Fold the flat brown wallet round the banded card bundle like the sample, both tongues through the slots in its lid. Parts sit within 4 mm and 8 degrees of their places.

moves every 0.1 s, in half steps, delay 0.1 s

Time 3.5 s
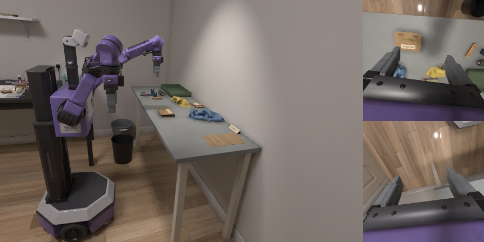C522 R438570444500600500476500597094e398543513 L460569629500600500476500597094e388557626

hold
B502500497
B507500488
B515500475
R503502498 B522499462
L507502496 B529499451
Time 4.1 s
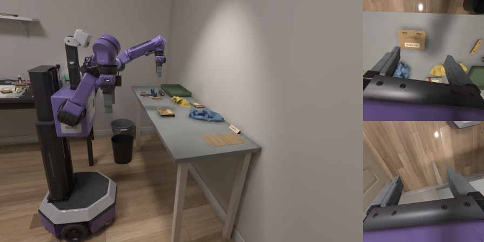C522 R435570439500600500482500598094e400543510 L470569622500600500482500598094e397557623

R501502497 B534498442
B539498434
R499500498 B543497428
L501500497 B545497424
R501502497 B546497422
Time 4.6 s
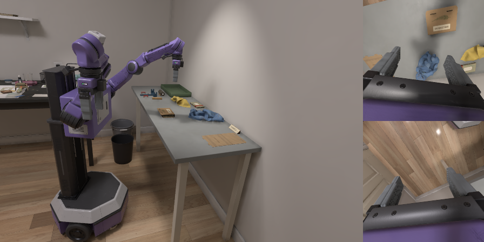C522 R424570420500600500507500600094e408543497 L503569588500600500507500600094e433557607

B547497422
B546497424
B543497427
B539497434
B534498443
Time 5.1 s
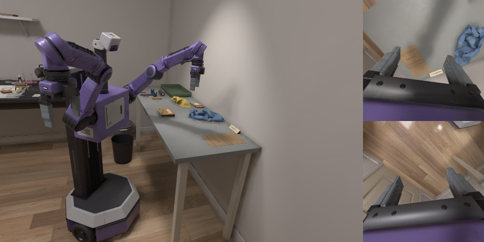C522 R407570402500600500534500594094e412543481 L529569543500600500534500594094e467557581

B529498453
R499498503 B522499463
L501498504 B515499475
R499498503 L499498506 B508499488
R501496504
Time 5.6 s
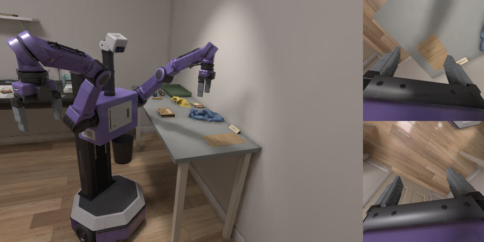C522 R399570396500600500545500589094e413543474 L536569521500600500545500589094e480557566

hold
hold
L500500500
hold
hold
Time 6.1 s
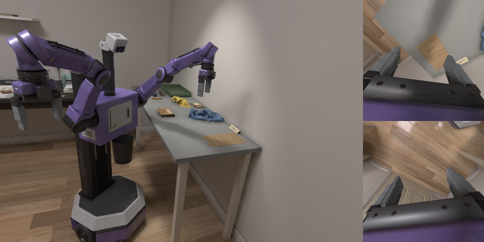C522 R399570396500600500545500589094e413543474 L536569521500600500545500589094e479557567

hold
hold
hold
Le492498491
hold
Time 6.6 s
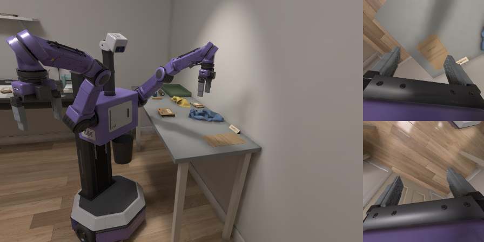C522 R399570396500600500545500589094e413543474 L536569521500600500545500589094e479557566

Le487498485
hold
Le489500483
L499500506
L502508532500504500500
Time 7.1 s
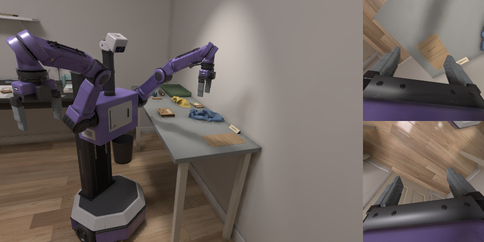C522 R399570396500600500545500589094e413543474 L536569521500600500545500589094e477556564

L505514564500508500500e436444519
L508522598500512500500e425438529
L509526621499514498500
L509532636499516498500
L508534641500518500500
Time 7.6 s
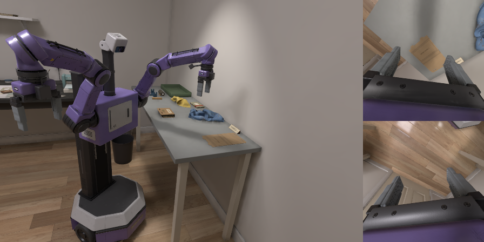C522 R399570396500600500545500589094e413543474 L538574540500600499552500585094e464545569

L508536644500518500500
L509534643501518502500e470478534
L509534643502518499500e479484533
L509534643502518499500e487486535
L509534643502520499500
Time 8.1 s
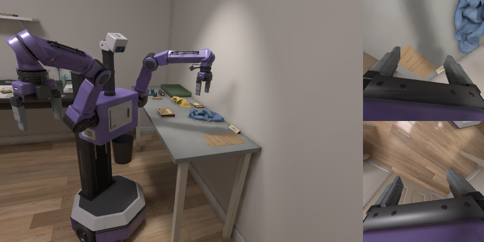C522 R399570396500600500545500589094e413543474 L540581569500600499562500578094e457540578

L508536644503520501500
L509536643503518501500
L508536641501518502500e514498539
L508536641500518500500e524506518
L508534641500518500500e533512502
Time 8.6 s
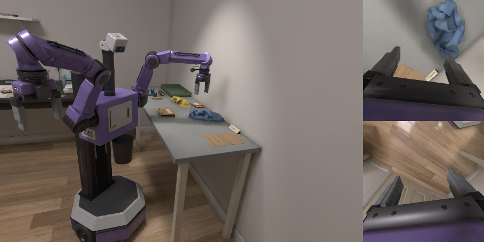C522 R399570396500600500545500589094e413543474 L542588598500600499572501569094e459538587

L510534640502518499500e538514513
L511534642502518499500e545516520
L511534642502518499500e546516536
L509536643502518499500e545518552
L511538642502518499500
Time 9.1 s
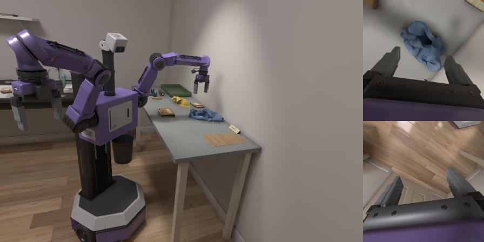C522 R399570396500600500545500589094e413543474 L544595627500600499580501560094e468541593

L510546640502518499500
L511552635503516501500
L510556626502514499500
L510560616502512499500
L509564607502512499500
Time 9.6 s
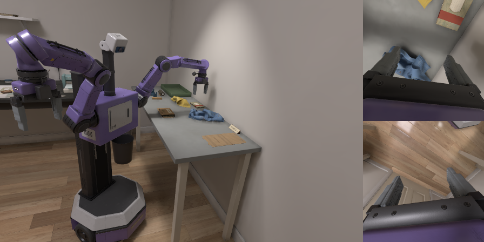C522 R399570396500600500545500589094e413543474 L546606653500600499586501550094e475547609

L509570603502512499500e537544562
L509574600502510499500
L508576598502510499500
L508578598502510499500
L507568587502508499500
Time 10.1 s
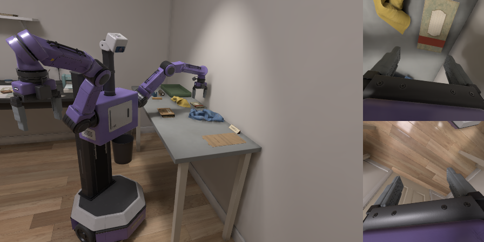C522 R399570396500600500545500589094e413543474 L547621674500600499590501543094e482557622

L506546559502506499500
hold
hold
hold
hold
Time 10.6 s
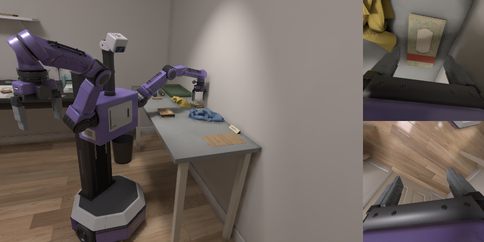C522 R399570396500600500545500589094e413543474 L548626681500600500591500541094e484563628

L494528506500498500500
L491554511500496500500
L489568509
L494562506
L498544501500498500500
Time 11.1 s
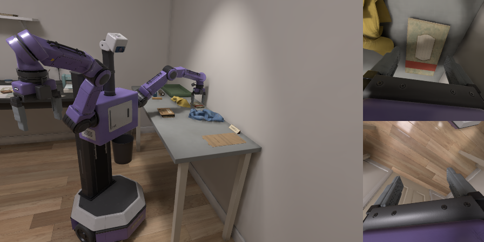C522 R399570396500600500545500589094e413543474 L547635683500600500591500543094e485564628

L500526500
hold
hold
hold
L500500500500500500472
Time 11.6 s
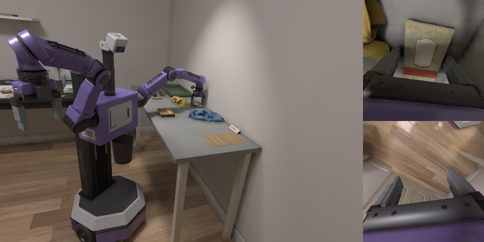C522 R399570396500600500545500589094e413543474 L547639683500600500590500543094e485565629

hold
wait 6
L497500499
hold
hold
hold
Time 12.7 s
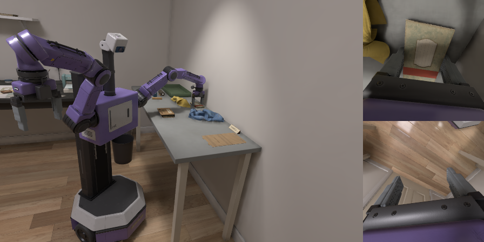C522 R399570396500600500545500589094e413543474 L547639683500600500590500543075e485565629

L500500500
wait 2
R542510515500500500486 L501466497
R582518529500500500473 L502434492
R617526542 L503406486
R621526544 L502402484e487476485
R589520532e516508538 L501428487
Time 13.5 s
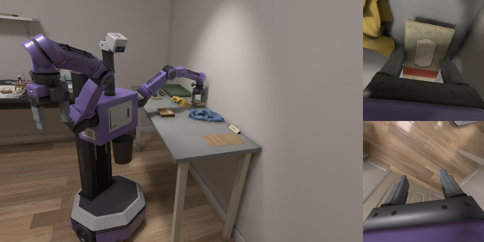C522 R412573401500600500545500589067e419545481 L547629681500600500590500543075e483561627

R548512518e487492523 L500458493
Re462478511
R513502506502500499486e455474508 L500490493
R544510516e474484515 L503478469
R587518529500500500487e494496523 L508464440
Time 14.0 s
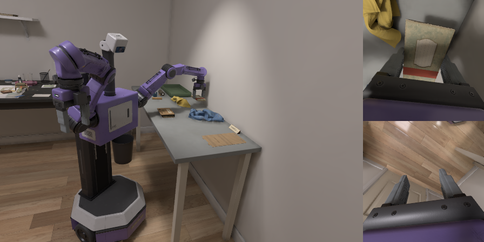C522 R421575404500600500545500589053e414543485 L547621680500600500590500543075e483560625

R615526538e503502527 L512466410500502500500
R628530544500500500486e502502521 L512480393
R630530547e499500513 L512492386
R630528547499500498486e506502506 L512496381500502500500
R629530548e509504499 L512498381
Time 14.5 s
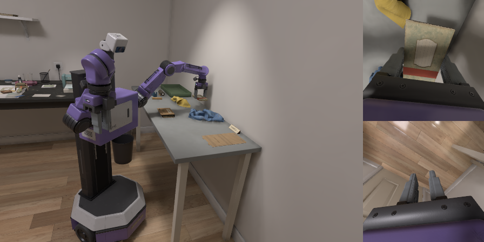C522 R444580412499600500545500589013e415543489 L549617661500600500591500542075e480551612

R621530547e512506492 L512500388
R586522534502500499500e488494479 L508500422498502501500
Re461480464
R514502507e435468450
Re424470440
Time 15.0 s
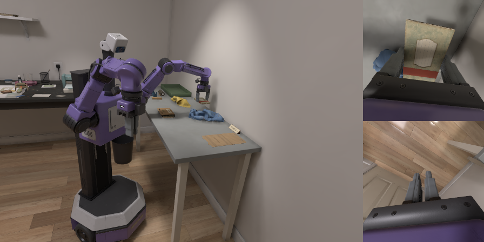C522 R463585419499600500545501589012e411541484 L551617644500600500591500541075e479549604

Re420476431 L499498498
Re423484424
Re425492418
Re432502413
Re437512410
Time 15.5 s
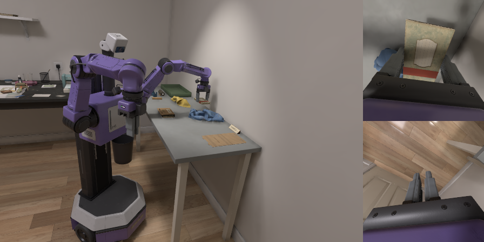C522 R463585419499600500545500589012e396538469 L551617644500600500591500541075e479549604

R500500500e444522405
Re451530405
Re461538406
Re469546407
Re477552412
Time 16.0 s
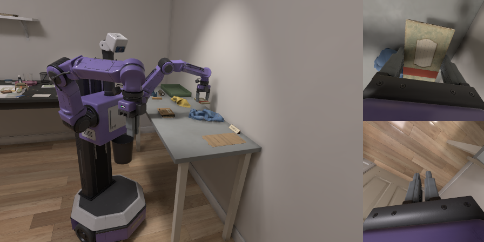C522 R463585419499600500545500589012e386544450 L551617644500600500591500541075e479548604

Re485558416
R516508509499498498488e501550434 L504498481
R543522531499494498500e525534462 L508498444
R558534548497480495500 L512498410
R559538552493460493500e527522482 L513500390500502500500
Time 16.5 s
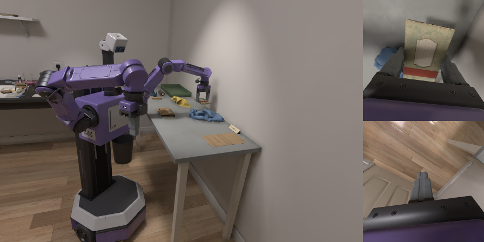C522 R467586422500600499544500590000e388552438 L552616639500600500591500541075e478548600

R548538550489444491500e512526475 L513500383
R534536547488436489500 L512498381
R528536549488434486500 L512498381500502500500
R523538552488432486500 L515500382
R520540554487432487500 L515500382
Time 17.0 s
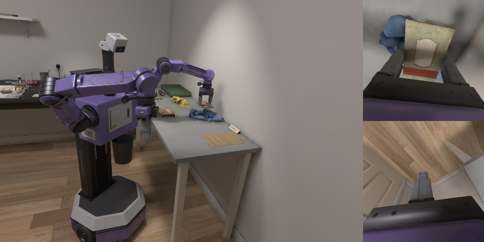C522 R475594432508599493506506600000e388557433 L554616615500600500592500540075e476547588

R518540555487432487500 L515500382498502501500e496508447
R516540557487432487500 L512498381e496510447
R515542558487432487500 L512500381e499512448
R516542559488432489500 L515500382499502498500e499514452
R516542559488434489500 L515500382499504498500e502516456
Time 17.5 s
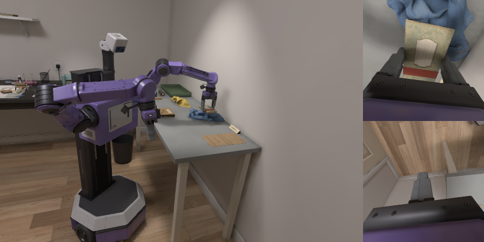C522 R479603443521597491460517590000e387563428 L557616591500600500592500539075e475549577

R516542559489434488500 L515500382
R514540560488432486500 L514498380
R514540560488432486500 L512500381498502501500
R514540560487432487500 L514498380
R514542560487432487500 L513502383498502501500
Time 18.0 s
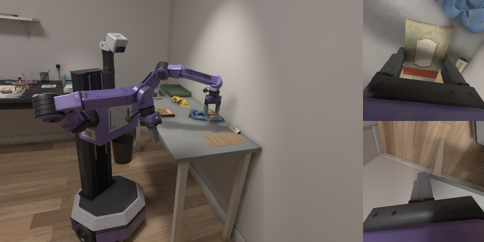C522 R482611455533594495426529560000e388569424 L560616567500600500593500538075e477553569

R514542560487432487500 L516504383
R515542562487432487500 L514514387500502500500
R512542562488432489500 L512524393e522546461
R513542563488432489500 L511536401499502498500
R513540563488432489500e525534488 L511548408
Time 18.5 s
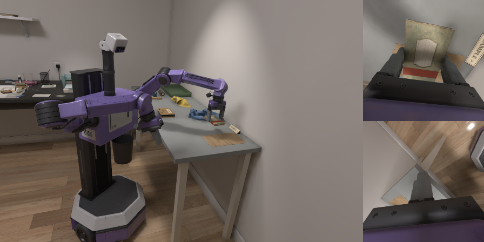C522 R485620468541591504410540516000e392574422 L563619544500600500593500537075e482561562

R512540562488432486500 L510554414
R511540563488434486500 L509558417498502501500
R508534552489444488500 L508548432
R505522533 L504532459
R501510516 L502514482
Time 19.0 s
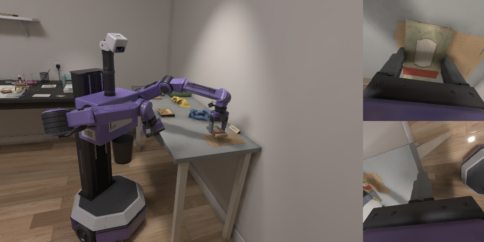C522 R488628480544589515416546473000e397580421 L564629527499600500593501536075e487572558

R499502506
R498500501500498500500
hold
hold
R500500500
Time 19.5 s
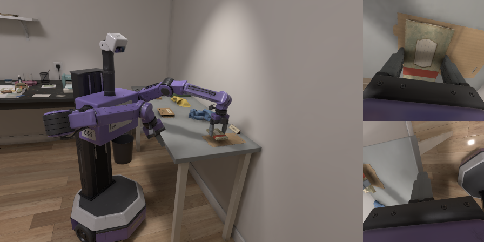C522 R488629481544588516417547469000e397580421 L565630526499600499593501536075e487572557

hold
Le502492511
Le508488523
Le515486536
Le519488543
Le520492544
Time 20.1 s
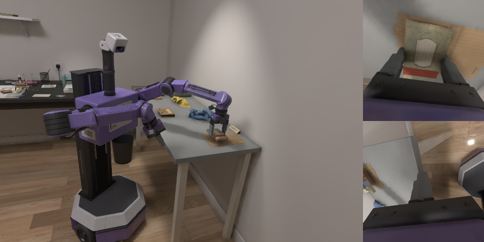C522 R488629481544588517417547469000e397580421 L565631526499600499593501536075e489570562

Le521496546
Le523500545
Le523504545
Le525510544
Le525514541
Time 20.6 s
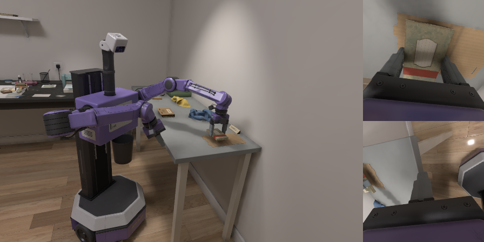C522 R488628481544588517417547469000e397580421 L565630526499600499593501536075e494571571

L500502500e524518539
L503520498e522522529
L506544498
L506550498
L503544498
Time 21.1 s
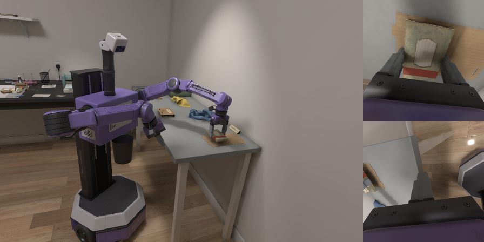C522 R488628481544588516417547469000e397580421 L565634526499600499593501536075e498575576

L495528496
L484516494
L457508486
L429506473
L406506464
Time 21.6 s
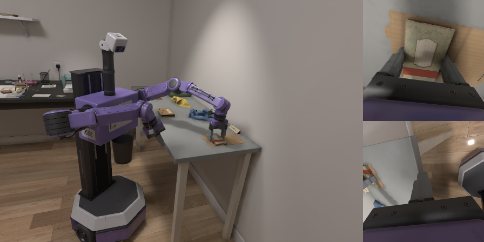C522 R488628481544588517417547469000e398580421 L562638525500600499593500536075e496571577

L397506461
L392506461
L392506461
L392506461
L392506461
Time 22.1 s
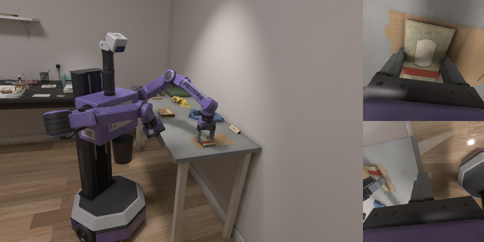C522 R488628481544588517417547469000e398580421 L542638517501600499593500536075e488559579

L392506461
L392506461e463470491
L392506461
L392506461e469478490
L392506461e469480487
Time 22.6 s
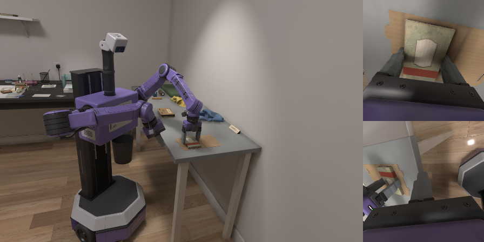C522 R488629481544588516417547469000e397580421 L521638509501600499593500536075e480553577

L395506462
L421504471
L451500485
L479498495
hold
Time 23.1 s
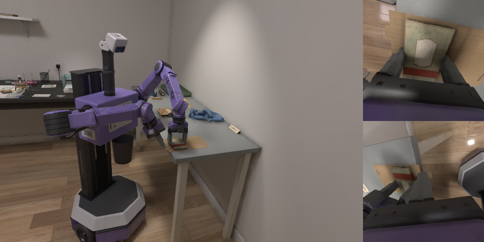C522 R488629481544588517417547469000e397580421 L505638503500600499593500536075e476550575

hold
hold
L500500500500500500510
L500500500500500500509
hold
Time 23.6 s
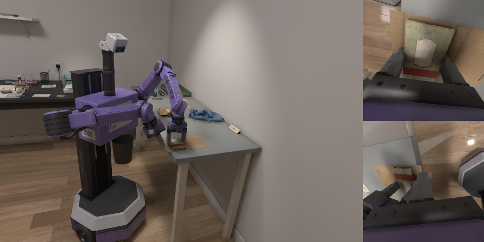C522 R488628481544588517417547469000e397580421 L504638503500600499593501536085e476550575

hold
L500492500
L500472500
L504460502502500499500
L513466508
R496508515503500493500 L517482510502500499460
